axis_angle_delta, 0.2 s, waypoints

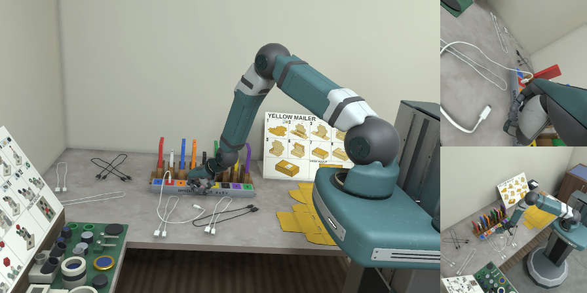R 414 -464 43, -11 -24 -97, 82 -57 5, 0, tips 18 35 106, 20 50 107, 6 43 74. Base. Camera 466 742 707, -9 -93 -37, -99 6 10

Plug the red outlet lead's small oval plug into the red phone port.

position: 1.2 3.3 -2.2; rotation: -0.48 0.56 -0.67 0.2; gripper: 0.0; thumb: 0.0 0.7 0.0; index: 0.0 0.1 0.1; middle: 0.0 0.0 0.0
base: 0.0 0.0 0.0
